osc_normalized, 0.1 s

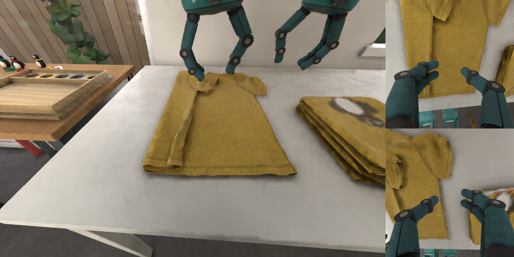R 561 -221 121, 11 10 -99, -12 -99 -11, 42, tips 0 -30 145, 12 29 146, -12 29 146. L 469 -25 124, 13 -14 -98, -1 -99 14, 42, tips 0 30 146, 12 -29 146, -12 -29 146. Base. Head 3 42. Camera 189 5 214, 74 4 -67, 5 -100 0

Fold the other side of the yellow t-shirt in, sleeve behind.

[0.076, 0.002, -0.028, -0.003, -0.001, -0.004, 0.33, 0.000, 0.000, 0.000, 0.000, 0.000, 0.000, 0.000, 0.000, 0.000, -0.082, -0.068, -0.019, 0.009, 0.029, 0.003, 0.34, 0.000, 0.000, 0.000, 0.000, 0.000, 0.000, 0.000, 0.000, 0.000, 0.000, 0.000, 0.000, 0.000, 0.000]
